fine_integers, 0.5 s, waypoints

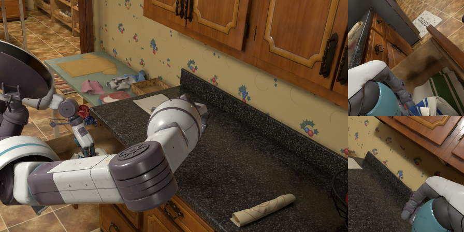R 689 -233 1209, 29 13 -95, 86 39 32, 27, tips 21 34 153, 29 82 154, 6 81 155. L 532 338 834, 21 11 -97, -13 99 9, 0, tips 22 -43 154, 34 -64 154, 10 -64 156. Base. Camera -179 -1171 1957, 56 68 -47, 79 -60 6
68932,-23294,120942,15905,24701,4005,2679,2120,3430,15287,2945,8157,15408,579,8142,15450,53232,33837,83444,-1791,29179,1490,0,2216,-4337,15356,3360,-6374,15388,1004,-6367,15595,0,0,0

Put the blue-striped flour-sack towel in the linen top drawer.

68943,-23398,121000,15938,24708,3969,2677,2117,3441,15287,2947,8152,15410,584,8209,15461,53263,32556,82244,-1569,29245,2426,0,2559,-7743,13896,2863,-4541,14498,741,-4975,14831,47,-2,0
